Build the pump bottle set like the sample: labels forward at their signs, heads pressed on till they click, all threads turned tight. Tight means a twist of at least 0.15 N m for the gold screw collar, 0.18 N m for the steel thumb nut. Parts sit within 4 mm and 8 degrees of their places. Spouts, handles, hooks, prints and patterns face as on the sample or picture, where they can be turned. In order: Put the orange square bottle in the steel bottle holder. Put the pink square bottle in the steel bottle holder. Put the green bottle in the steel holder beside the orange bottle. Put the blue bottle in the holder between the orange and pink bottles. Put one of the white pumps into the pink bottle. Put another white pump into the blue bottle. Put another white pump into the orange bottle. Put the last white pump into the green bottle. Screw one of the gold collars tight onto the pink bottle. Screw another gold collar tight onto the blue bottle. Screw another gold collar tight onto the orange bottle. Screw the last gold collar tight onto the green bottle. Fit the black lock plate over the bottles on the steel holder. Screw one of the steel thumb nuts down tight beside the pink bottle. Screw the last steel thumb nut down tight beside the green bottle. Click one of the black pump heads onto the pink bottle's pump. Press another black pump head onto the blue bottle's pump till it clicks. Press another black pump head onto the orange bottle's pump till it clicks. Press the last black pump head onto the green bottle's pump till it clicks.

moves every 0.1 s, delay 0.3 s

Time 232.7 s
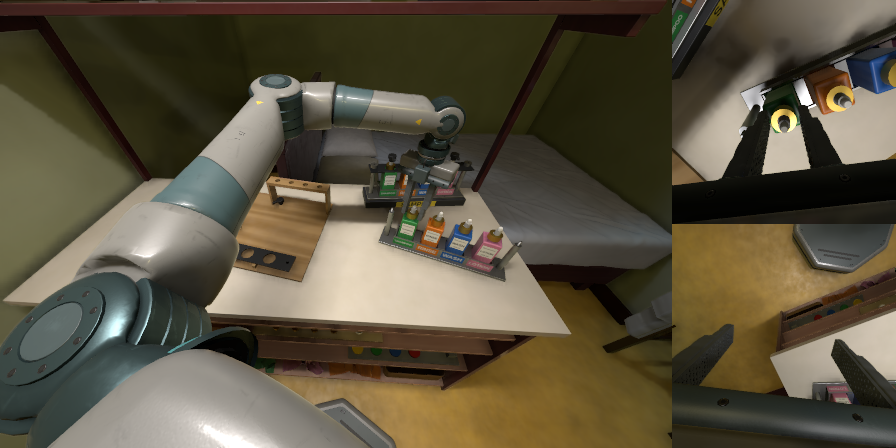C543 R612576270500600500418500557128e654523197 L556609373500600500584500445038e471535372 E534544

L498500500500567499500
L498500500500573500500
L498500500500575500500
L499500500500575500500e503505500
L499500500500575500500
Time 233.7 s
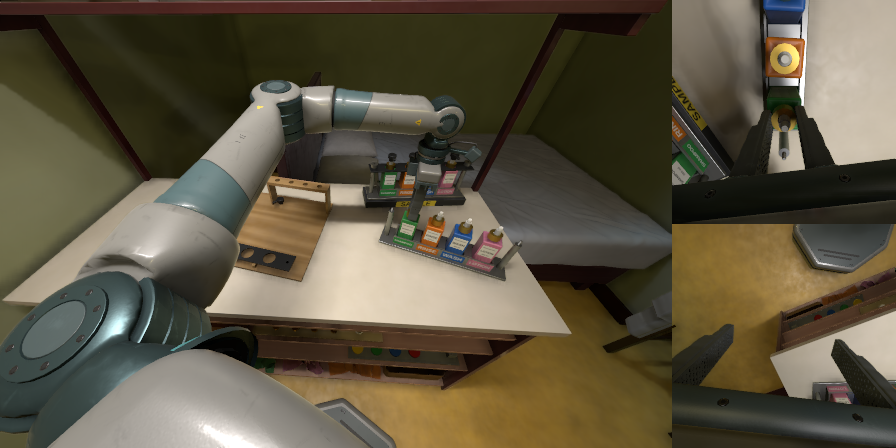C543 R612576270500600500418500557128e654523198 L556608373499600499464499407030e471538372 E534544

L499500500500575499500
L499500499500577499500
L499500499500577500500
L499500499500577500500
L499500499500577500500
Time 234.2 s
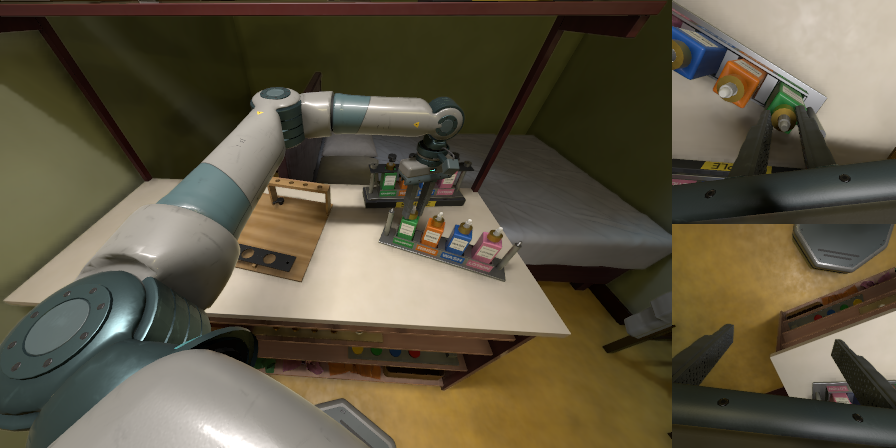C543 R612576270500600500417500557128e654523198 L556609373500600500401500483032e470541373 E534544

L499500499500577500500e501504500
L499500499500574500500
L499499499500554500500
L499499499500531500500
hold
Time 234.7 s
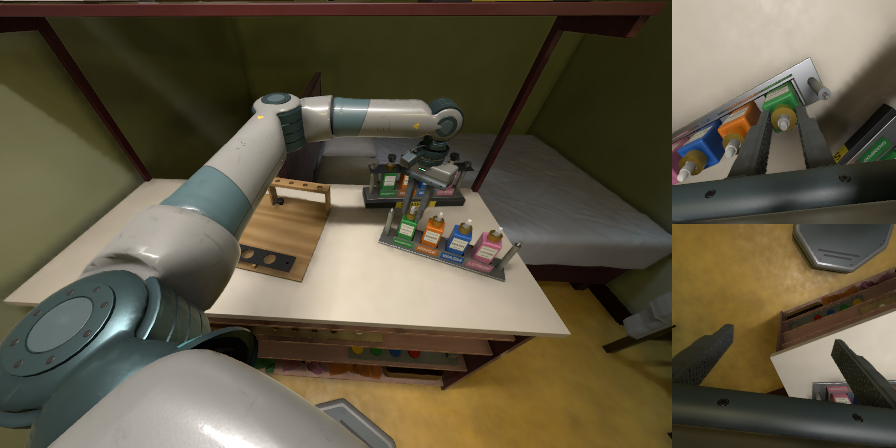C543 R612576270500600500418500557128e654524197 L556609373500600500436500577032e470543373 E534544

hold
hold
hold
hold
hold
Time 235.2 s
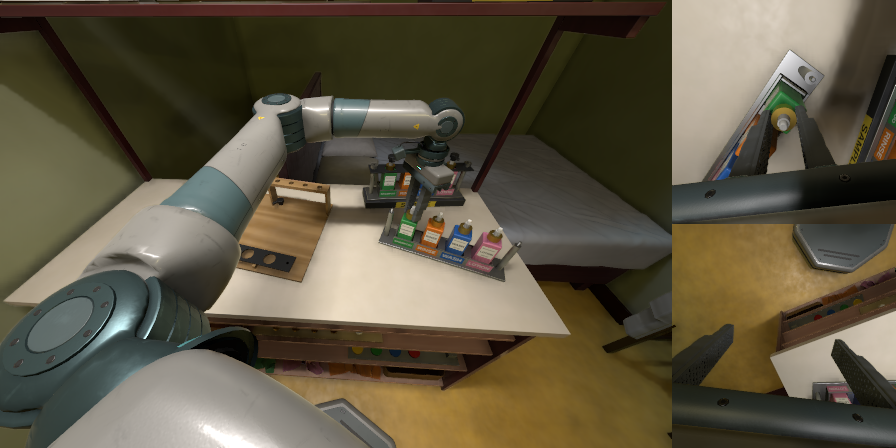C543 R612576270500600500418500557128e654524197 L556610373499600500467500594031e471543373 E534544

hold
L498499499
hold
hold
L498499499500501500510
L498499499500501500509
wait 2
L499497500
L499485500
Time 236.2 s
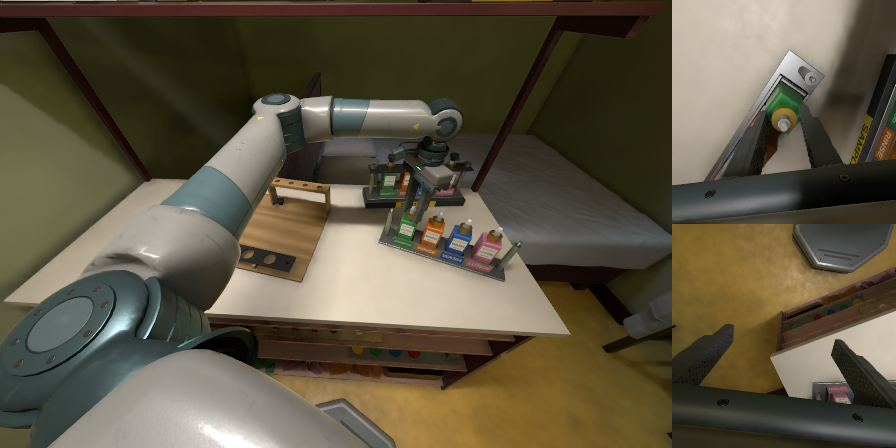C543 R612576270500600500418500557128e654523197 L555609373500600500468500595040e470543373 E534544

L495473499500499499500
L474468496500489499500
L448472493500478500500
L426481492500466500500e431489503
L415490491500459500533e421494500
L411496490499455500500e416496495
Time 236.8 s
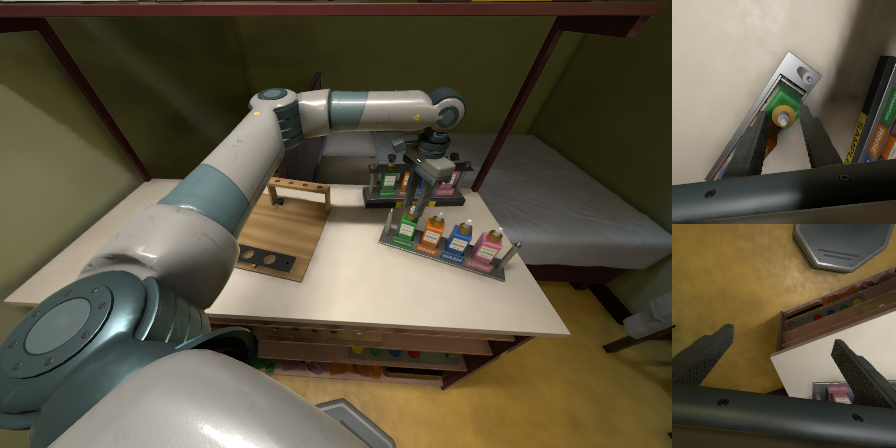C543 R612577270500600500418500557128e654523197 L553603372500600500466500594040e468540373 E534544

L410499489499453500500
L410500489499453501500
L409500488499452501500
L409500488499452501500
L409500488499452501500
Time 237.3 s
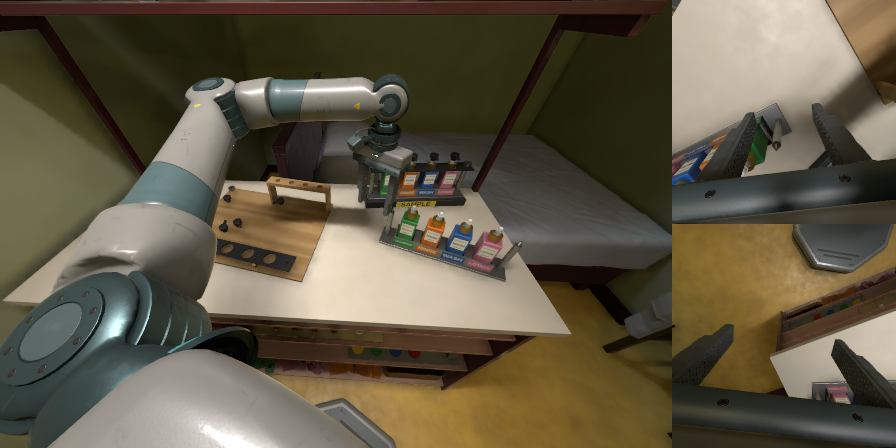C543 R612576270500600500418500557128e654523197 L523598369501600501423500563073e437537373 E534544

L409500489499453501500
L410501489499453501500
L410504489499452500500
L411508488500452500500
L413517489500452501500
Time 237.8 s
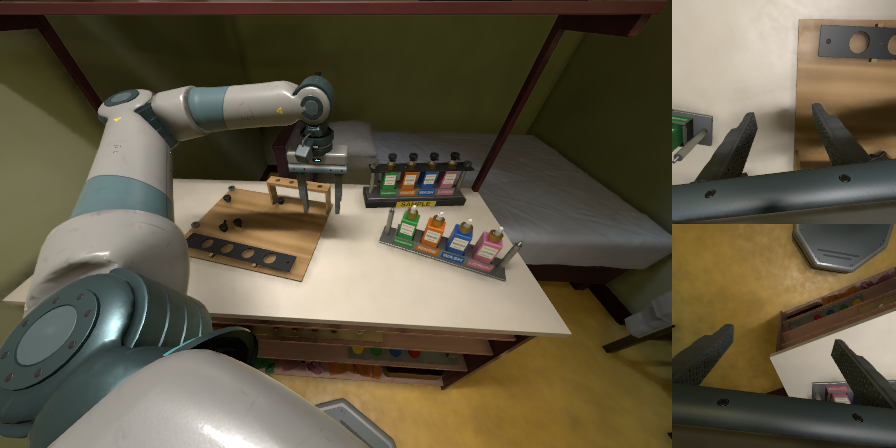C543 R612576270500600500418500557128e654523197 L487598366501600501400501503073e402540362 E534544

L416527489500453501500
L422538490499453501500
L427546490499454501500e452523431
L436546491500458501500e462520438
L446543492500463501500
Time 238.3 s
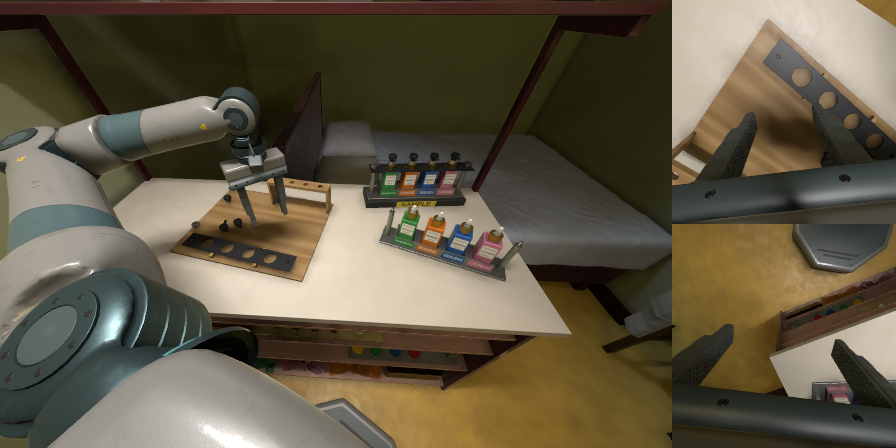C543 R612576270500600500418500557128e655523198 L452603362501600501419501441073e372549338 E534544

L462535494500472500500
L477528496500480500500
L489518497
hold
hold
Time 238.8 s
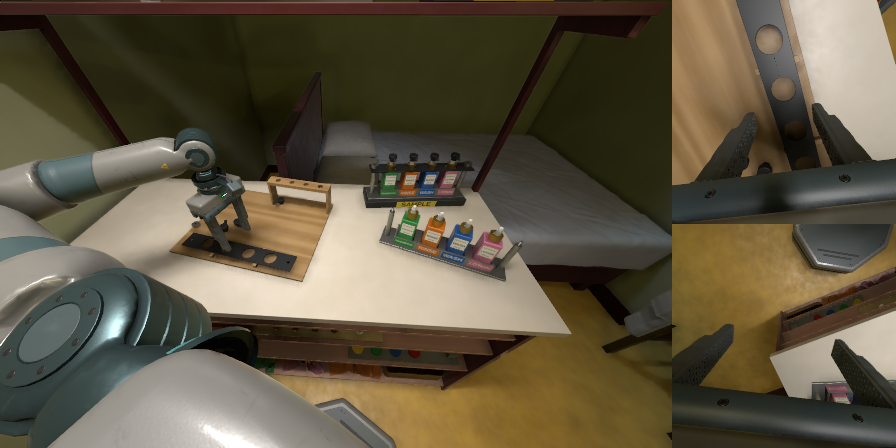C543 R612576270500600500418500557128e655523198 L428621360500600500464500407073e356557314 E534544

hold
L500499499
hold
hold
hold
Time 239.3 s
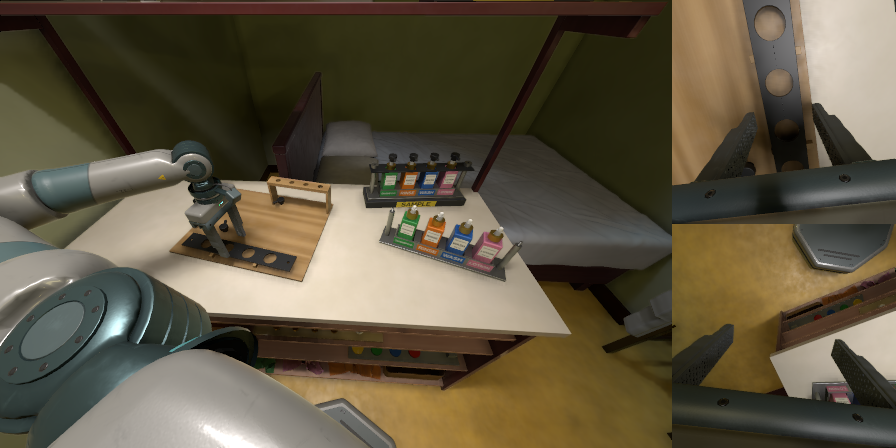C543 R612576270500600500418500557128e655523198 L425625359500600500472500404073e355557311 E534544

L502499499
hold
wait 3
L501507499
L501515498
L501521498
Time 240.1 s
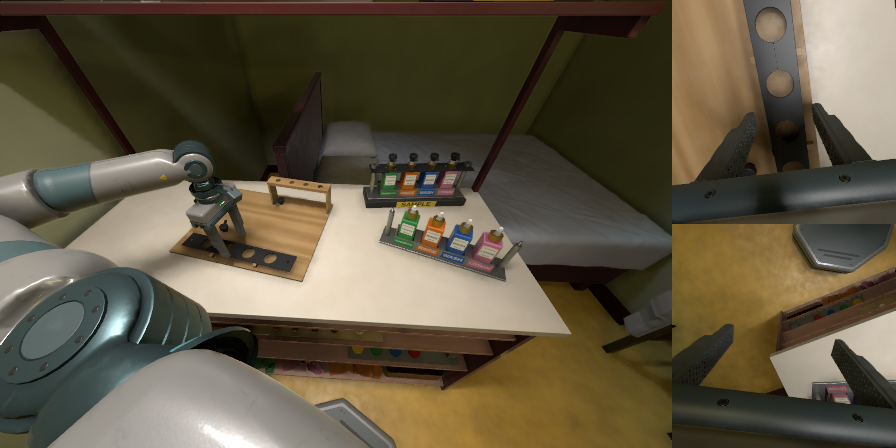C543 R612576270500600500418500557128e655523198 L425625359500600500472500404073e355557312 E534544

L501522499
L500516499
L500510499
hold
L500501499
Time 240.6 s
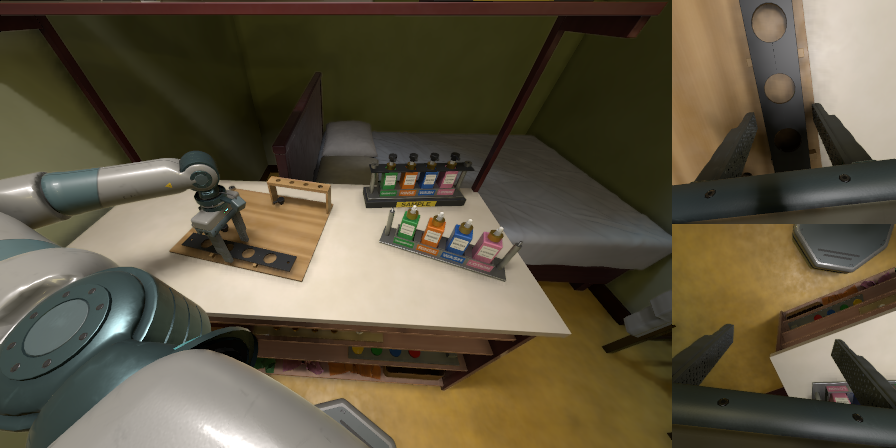C543 R612576270500600500418500557128e655523198 L426632359500600499472500404073e355557313 E534544

hold
L500499499501500500460
L500499499501500500460
L500499499500500500460
L500499499500500500490
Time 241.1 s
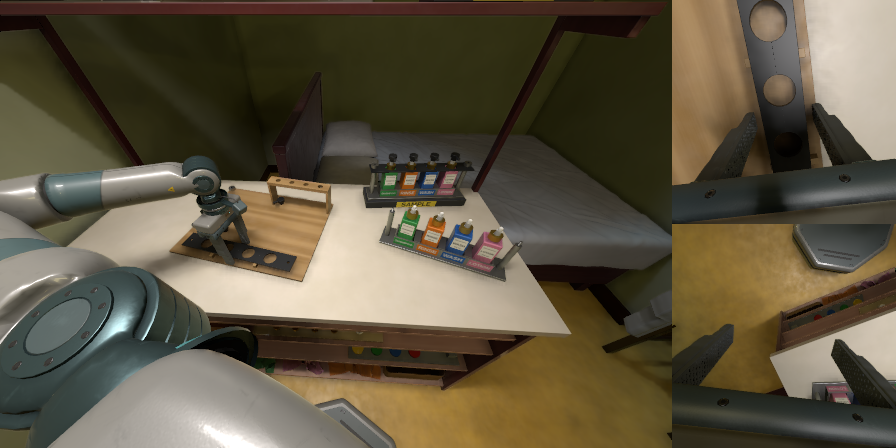C543 R612576270500600500418500557128e655523198 L426634359500600500472500404073e355557313 E534544

L500499499500500500490
L500499499500500500490
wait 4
L505481499e502502504
L512463499e506502511
L530448500500501500500
L547442500
L561441500500502501500
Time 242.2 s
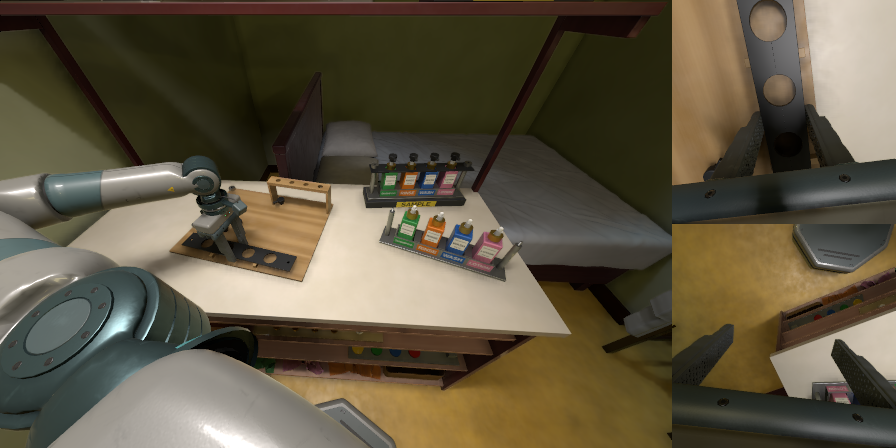C543 R612576270500600500418500557128e655523198 L426633359500600500472500404053e355557313 E534544

L568442500500503501500
L573446500500503500500
L576452499
L580462499500502499500e568469565
L585472500500502499500e574467561
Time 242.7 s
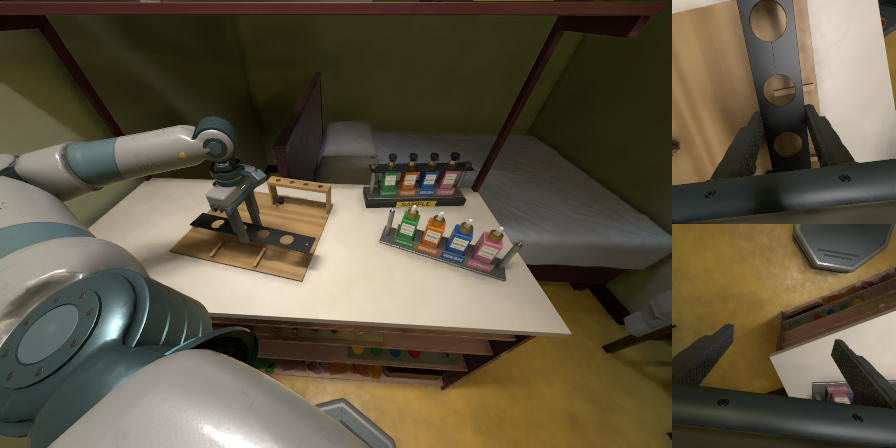C543 R612576270500600500418500557128e655523198 L444611360500600500471500404053e365553330 E534544

L588483500500503500500
L590491500
L590496500500503499500
L590498500
L590499501501502499500e590486530
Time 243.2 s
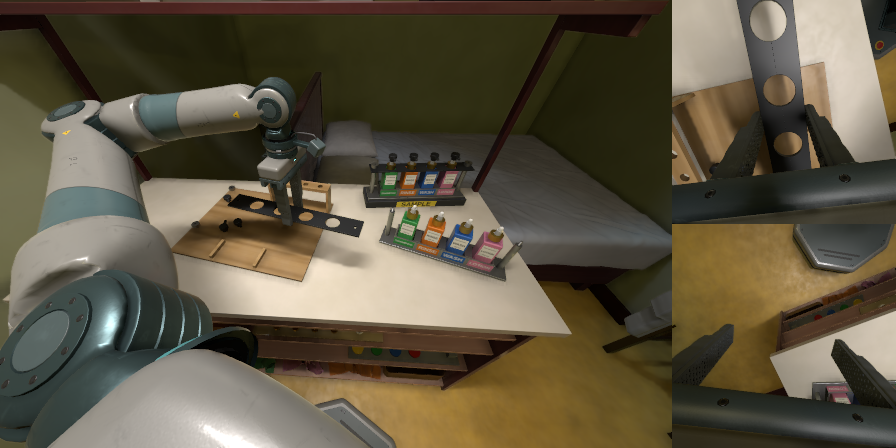C543 R612576270500600500418500557128e655523198 L476597360500600500468500405053e392540356 E534544

L590500501501502499500e591487523
L590500501501502499500e591491517
L590500501500503499500e591493510
L590500501
L590500502501502499500
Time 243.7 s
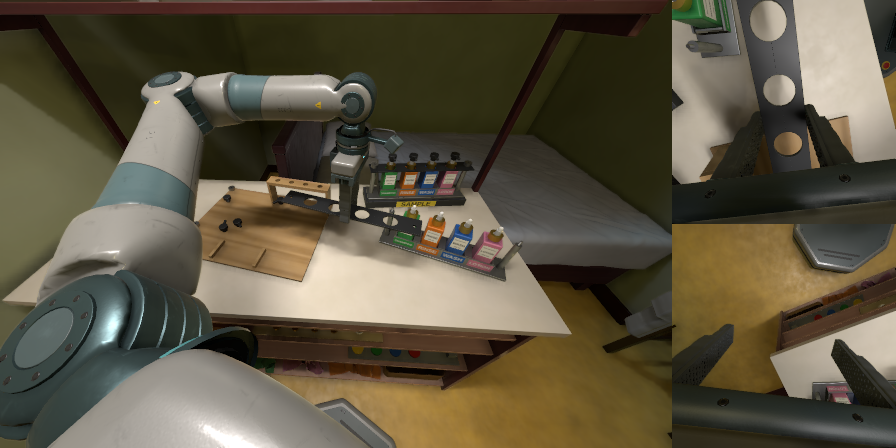C543 R612576270500600500418500557128e654523198 L512596360499600500465499406053e428533370 E534544

L590500502501502499500
L590499502501503498500
L589499502
L585501503501502499500
L565505503501502499500
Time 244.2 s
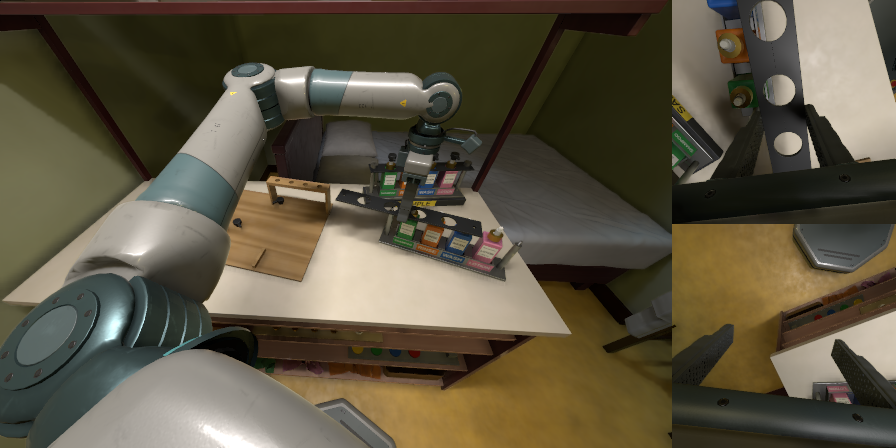C543 R612576270500600500418500557128e654523197 L548596361499600499462499407053e464531372 E534544

L541508502
L518508502
hold
hold
hold
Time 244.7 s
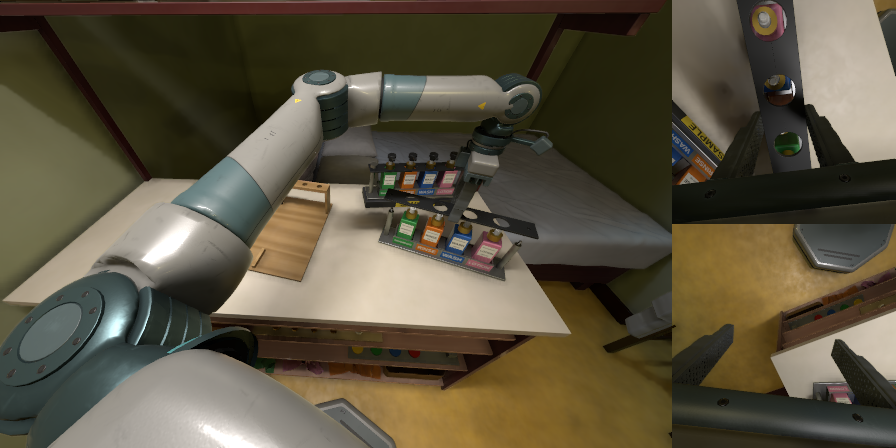C543 R612576270500600500418500557128e653523198 L578597361499600500459499409053e493533364 E534544

hold
hold
hold
hold
L496499501
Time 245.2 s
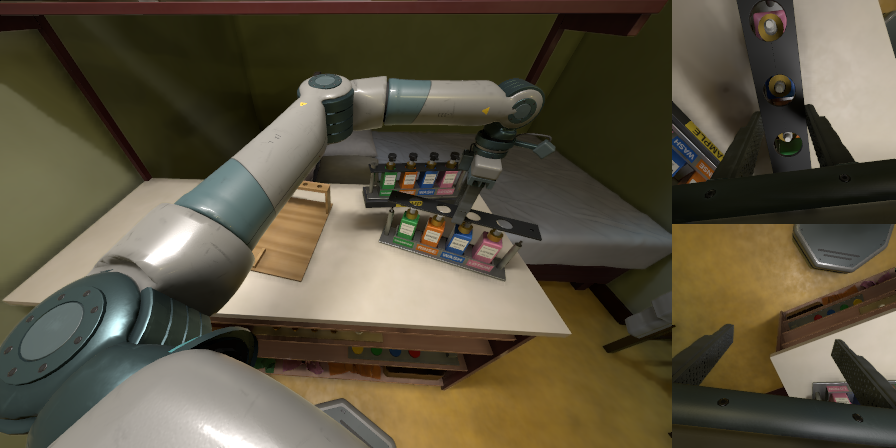C543 R612576270500600500418500557128e654523197 L580599361500600500459500409053e495534364 E534544

hold
hold
hold
L498509499
L498518499500500499500
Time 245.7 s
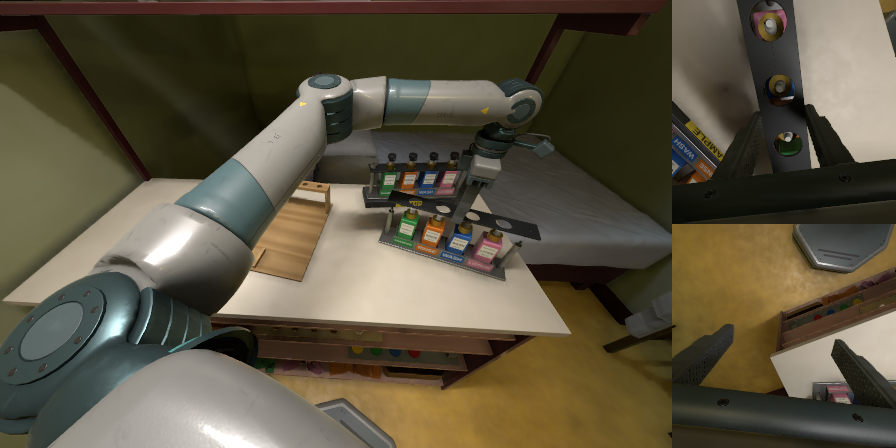C543 R612576270500600500418500557128e654523198 L580599362500600500459500409053e495534364 E534544

L498522500
L498518500
L498511500
hold
hold
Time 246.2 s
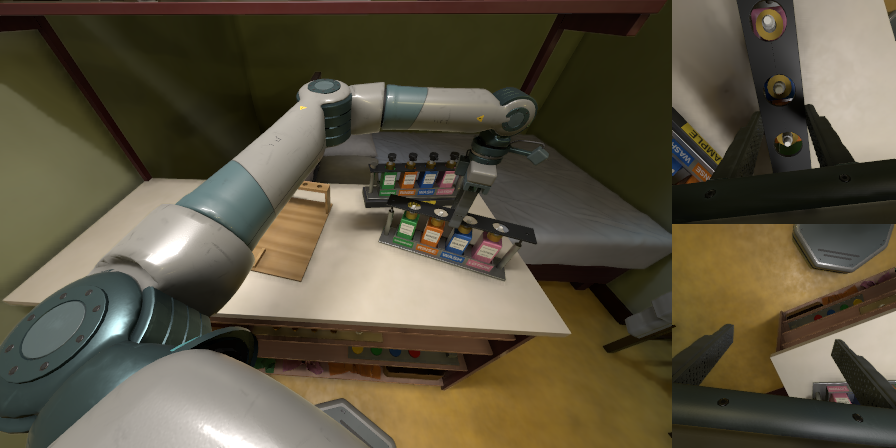C543 R612576270500600500418500557128e654523198 L580603362500600500459500409053e494536365 E534544

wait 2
L499500500
L499501500500500499500
L499504499
L499505499
L498508499
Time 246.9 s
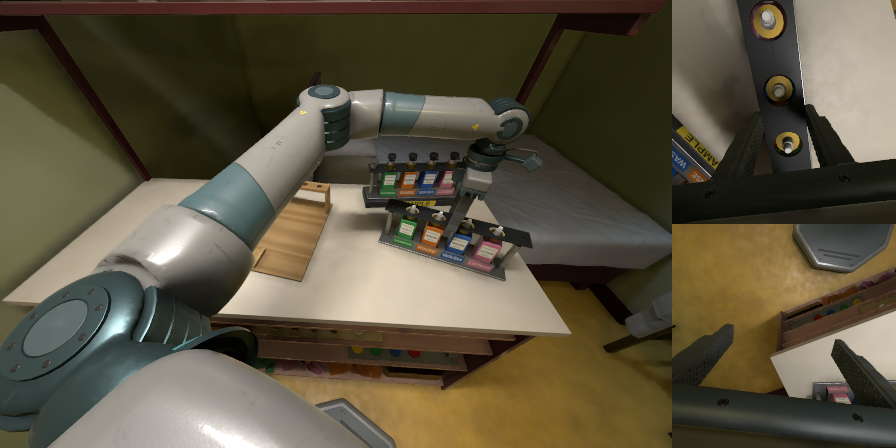C543 R612576270500600500418500557128e654523197 L580606362500600500459500409053e494538365 E534544

L498509500e501504500
L498509500
L499507500
L499505499
hold
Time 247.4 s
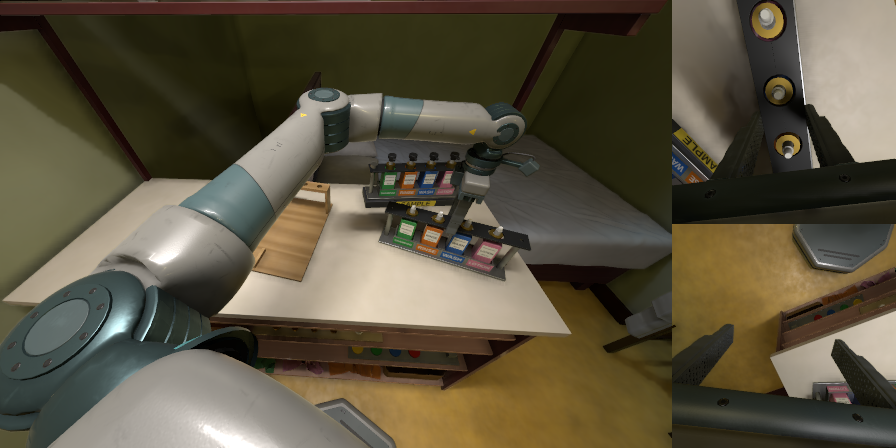C543 R612576270500600500418500557128e654523198 L580609362501600500459500409053e494540366 E534544

hold
hold
L499499500499500499511
hold
hold
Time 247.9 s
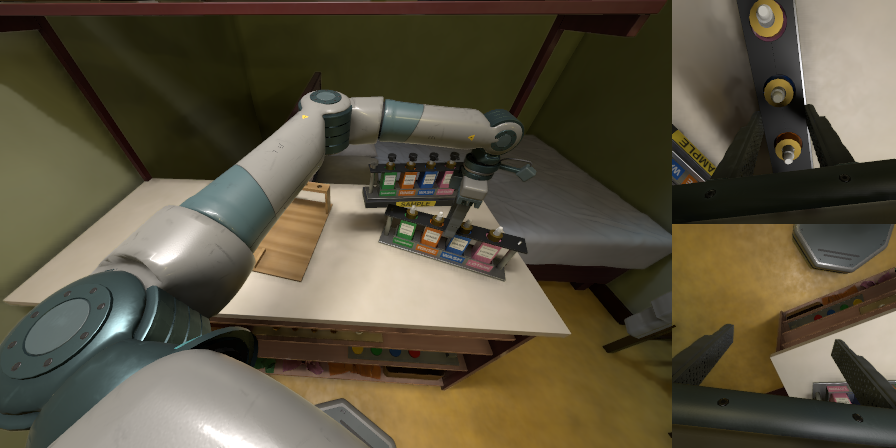C543 R612576270500600500418500557128e654523198 L580612362500600500459500409053e494540365 E534544

hold
L498497499
L498485499
L494473501500499500500
L476467510500496500500
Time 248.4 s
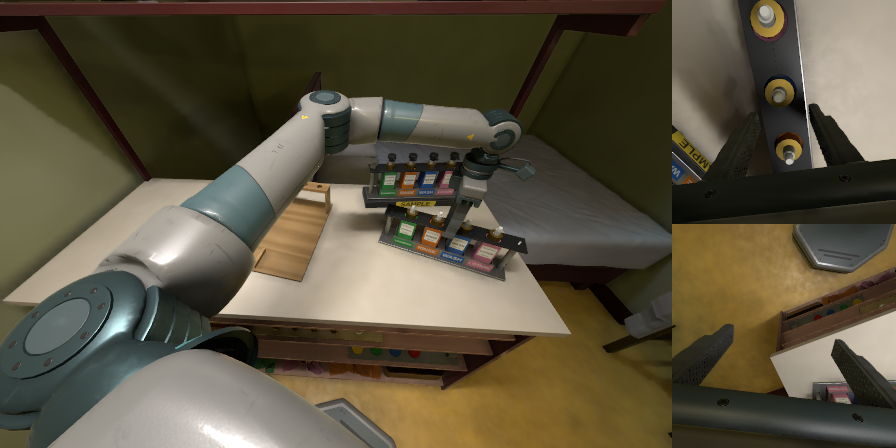C543 R612576270500600500418500557128e654523197 L580612362501600499459500409064e494541366 E534544

L453470519500493500500
L433479528500490500500
L422488532500487500480
L418495534500486500500e423499515
L417498534500485500500e422499510
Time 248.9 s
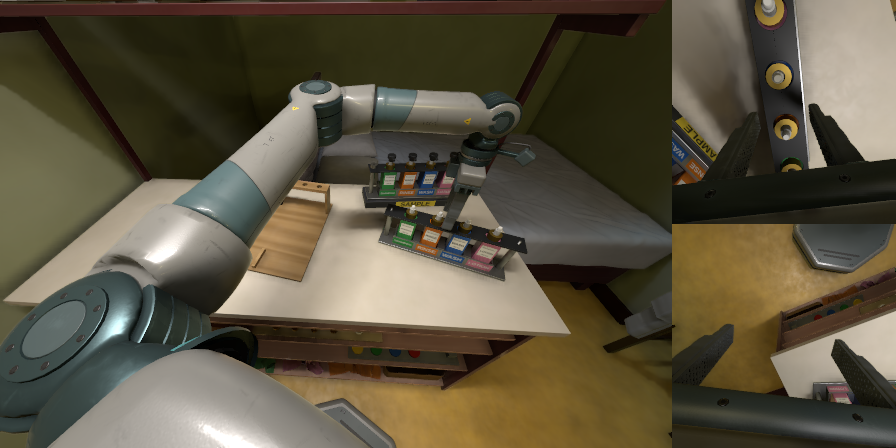C543 R612576270500600500418500557128e653523198 L574603364501600500462500408064e488536367 E534544

L417499533499485501500
L416499533499485501500
L416499534499485501500
L416499534500485501500
L416499534500485501500
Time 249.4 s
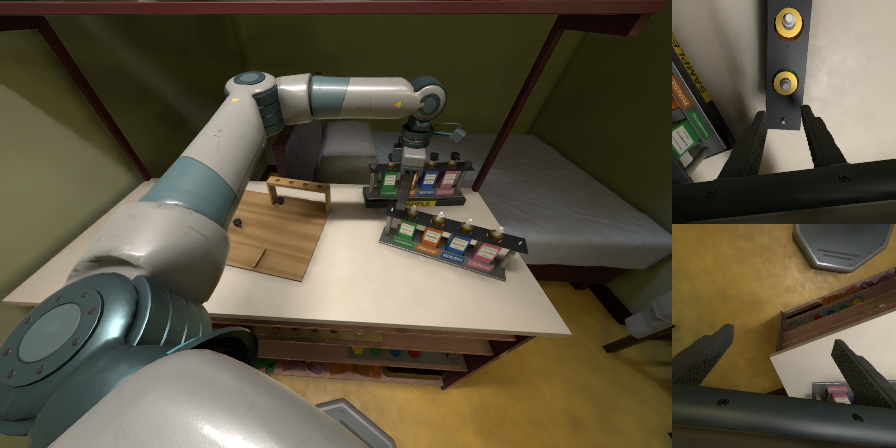C543 R612576270500600500418500557128e654523197 L543600378502600500480501402044e457534373 E534544

L417499534500485501500e435506487
L417499534500485501500e438505484
L417499534500485501500e442506482
L417500534500485501500e445508480
L417499534500485500500e449509479
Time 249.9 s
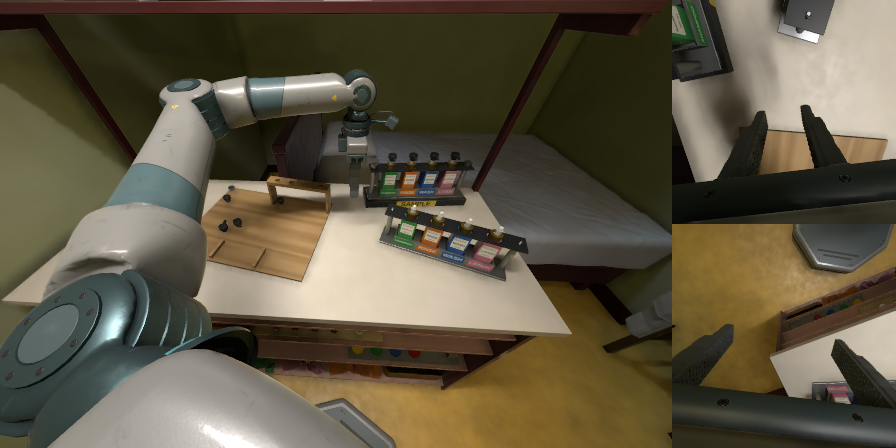C543 R612576270500600500418500557128e654523197 L510600392501600500501500400044e427537371 E534544

L417499533500485501500e453508478
L417499533500485501500e459508479
L418499533500485501500e464508480
L418499534501485501500e470506482
L418499534501485501500
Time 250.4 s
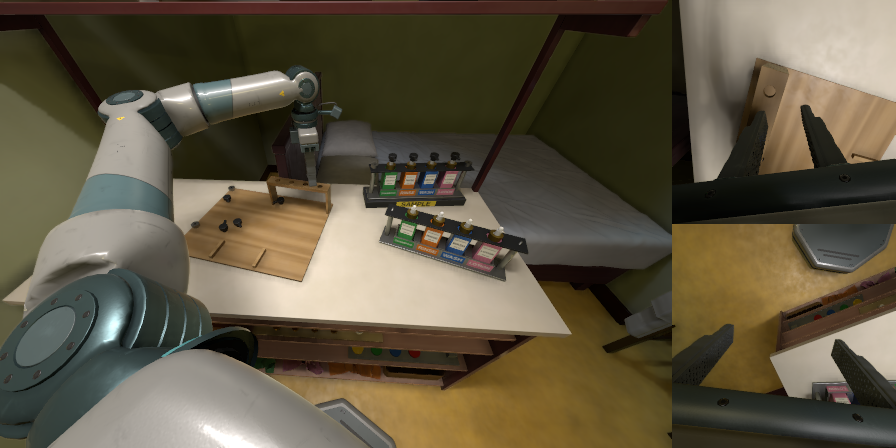C543 R612576270500600500418500557128e654523197 L478600407501600500522499402044e404540363 E534544

L417500533501485501500
L417501533500485501500
L418506533500485501500
L420514533500485501500
L422523532501485501500
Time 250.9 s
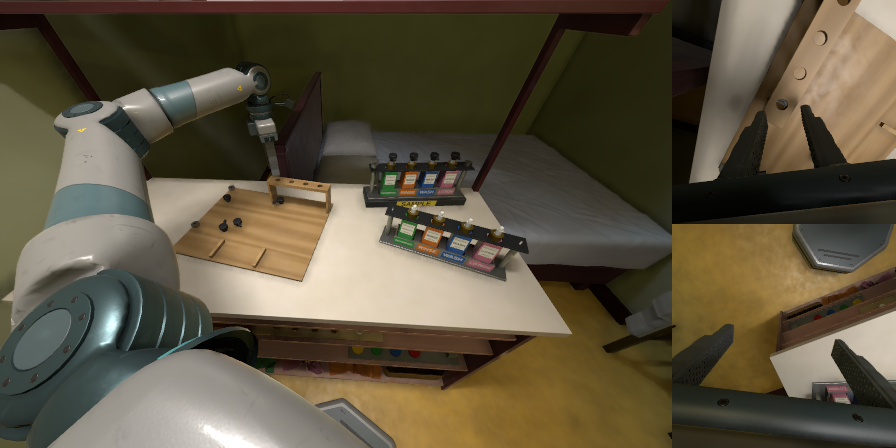C543 R612575270500600500418500557128e655523198 L445600421501600500541499409044e391543355 E534544

L426534530501485501500
L431543528501485501500e511509509
L440545524501487502500
L450543521501488502500
L466535514502491502500
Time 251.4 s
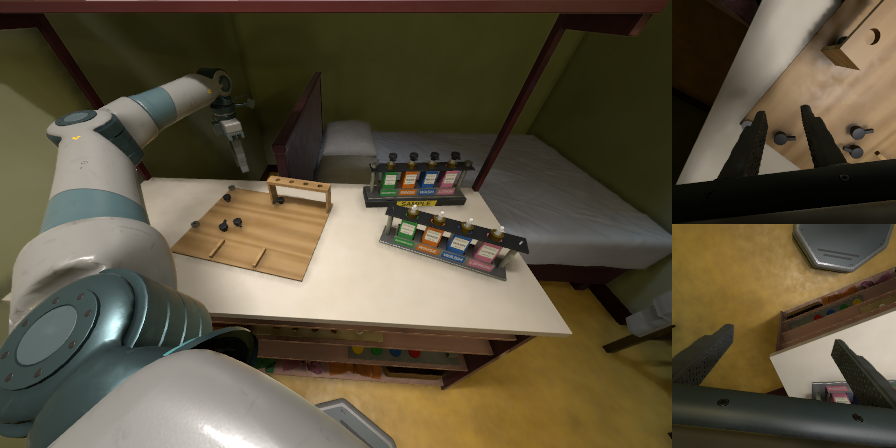C543 R612575270500600500418500557128e655523198 L413607435501600499560498420044e388546353 E534544

L479528509502494501500
L491517504
hold
hold
hold
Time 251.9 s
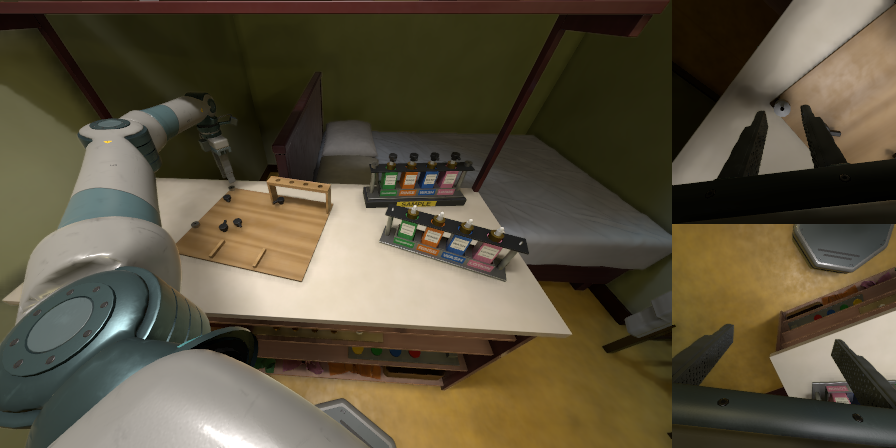C543 R612576270500600500418500557128e655523197 L394624442500600499571499430044e394550357 E534544

hold
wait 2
L502498497
L503498497
L503498497
hold
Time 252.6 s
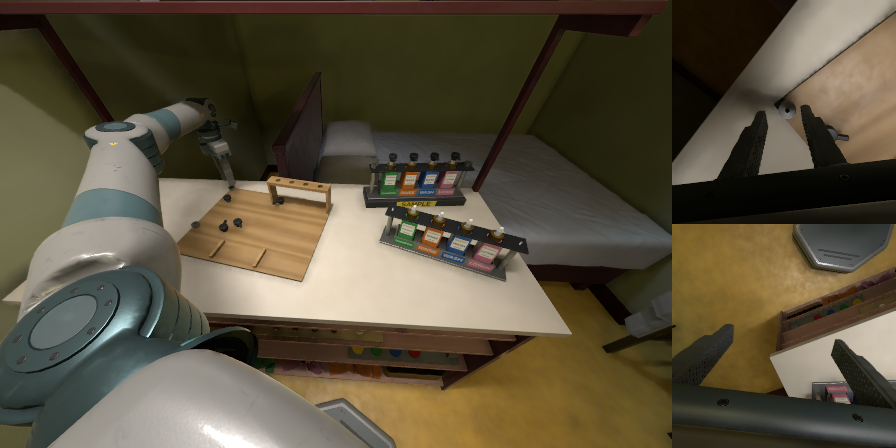C543 R612576270500600500418500557128e655523197 L393626443500600500572500430044e394552358 E534544

hold
hold
L500506497
L500514496
L500521496
L500521497
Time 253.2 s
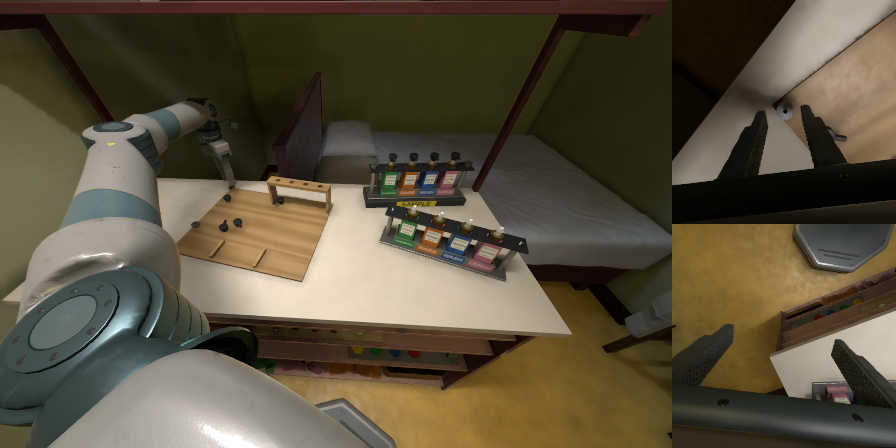C543 R612576270500600500418500557128e655523197 L394626443500600500572500430044e394551357 E534544

L501516498
L501509498
hold
hold
hold
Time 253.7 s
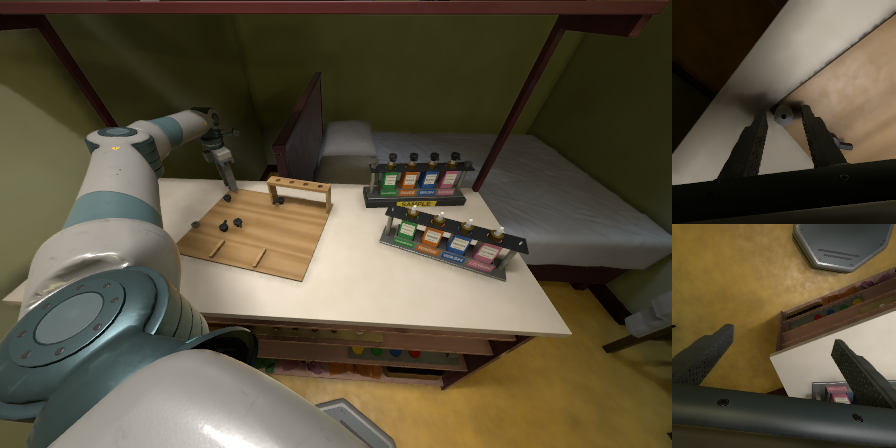C543 R612576270500600500418500557128e655523197 L394633442500600500572500431044e394554357 E534544

L500499499500500500460
L500499499500500500460
L500498499500500500474
hold
hold
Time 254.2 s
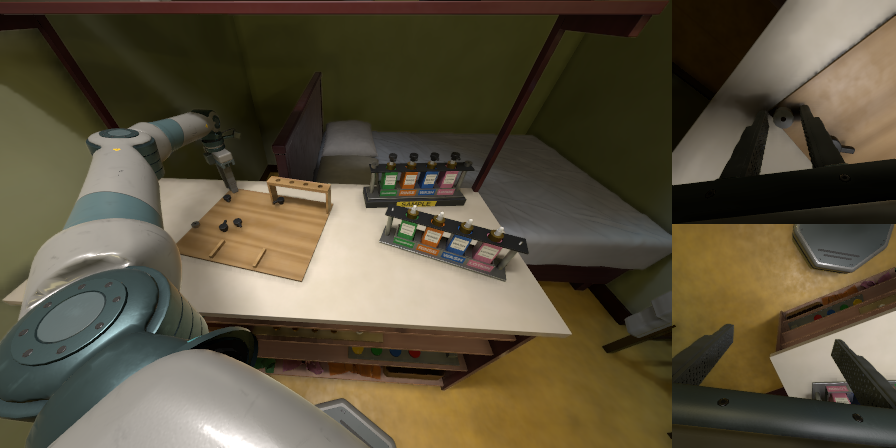C543 R612576270500600500418500557128e655523197 L394634442500600500572500431027e394555357 E534544

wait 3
L502485497500499500500
L506470496500498500500
L522454489500493500500
L539445482500488500500
L552441476500483500500
